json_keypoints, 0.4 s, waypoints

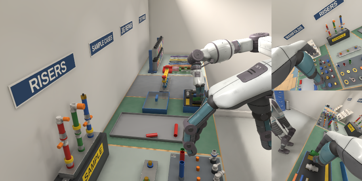R 435 -452 105, -15 2 -99, 22 98 -1, 6, tips 21 39 153, 23 77 155, 9 55 84. L 584 418 445, 0 0 -100, -100 0 0, 119, tips 22 14 152, 30 -130 154, 6 -130 154. Base. Camera 723 760 714, 9 -91 -41, -100 -7 -6
{"right": {"points": [453.2, -454.8, 224.0, 432.3, -464.9, 105.5, 437.9, -439.6, 105.2], "thumb": [21.3, 39.4, 153.5], "index": [23.5, 76.9, 155.2], "middle": [8.9, 54.6, 83.6]}, "left": {"points": [583.7, 418.9, 564.9, 514.5, 418.4, 444.7, 653.5, 418.6, 445.1], "thumb": [21.5, 13.7, 151.9], "index": [29.9, -129.7, 153.6], "middle": [5.8, -130.2, 154.5]}, "base": [0.0, 0.0, 0.000]}

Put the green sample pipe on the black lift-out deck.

{"right": {"points": [455.8, -455.2, 202.3, 433.4, -462.1, 84.2, 437.0, -442.4, 84.1], "thumb": [22.1, 45.2, 151.9], "index": [24.5, 72.9, 154.2], "middle": [8.8, 54.6, 83.4]}, "left": {"points": [583.6, 418.7, 564.7, 514.4, 418.2, 444.6, 653.4, 418.4, 444.9]}, "base": [-0.1, -0.1, 0.000]}
